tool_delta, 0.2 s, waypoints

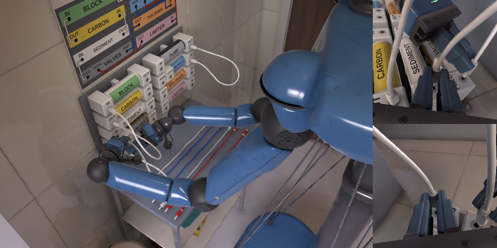R -255 916 807, -81 43 -40, -28 -88 -38, 13. L -265 847 793, 13 42 90, -28 88 -37, 13. Base. Camera 1831, -3 70 72, 100 5 0

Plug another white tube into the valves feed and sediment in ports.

R490496506500500500487 L489505505499499499487 B500500500
